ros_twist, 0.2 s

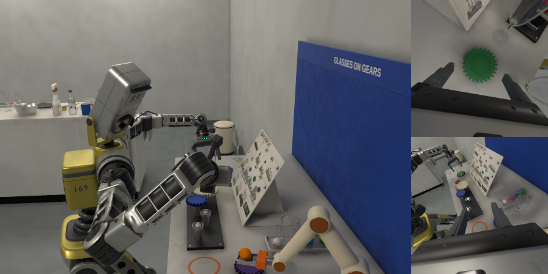R 306 -426 342, 46 73 -51, 85 -53 1, 52. L 530 353 79, 6 -48 -87, -99 -14 1, 110. Base. Camera 5 -1307 769, 28 91 -31, 95 -30 -2

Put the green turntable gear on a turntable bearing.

right_twist: {linear: {x: 0.000, y: 0.000, z: 0.000}, angular: {x: 0.00, y: 0.00, z: 0.00}}
right_gripper: {position: 0.052}
left_twist: {linear: {x: -0.022, y: 0.020, z: -0.052}, angular: {x: -0.06, y: -0.01, z: -0.19}}
left_gripper: {position: 0.110}
cmd_vel: {linear: {x: 0.000, y: 0.000}, angular: {z: 0.00}}
